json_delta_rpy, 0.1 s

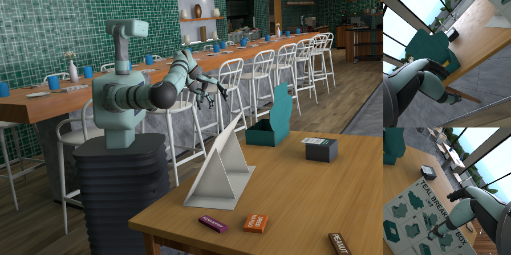R 447 -139 345, 5 0 -100, 100 2 5, 81, tips 12 -10 103, 18 89 104, 4 89 106. L 358 360 204, 8 -2 -100, -96 25 -8, 50, tips 12 -8 105, 18 -70 105, 4 -70 105. Base. Camera 566 -1644 642, -14 96 -26, 99 12 -10

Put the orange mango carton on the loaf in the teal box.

{"right": {"position": {"x": 6.1, "y": -9.3, "z": 0.3}, "rotation": {"roll": 0.2, "pitch": 0.0, "yaw": -0.2}}, "left": {"position": {"x": 0.4, "y": 0.7, "z": -0.4}}}
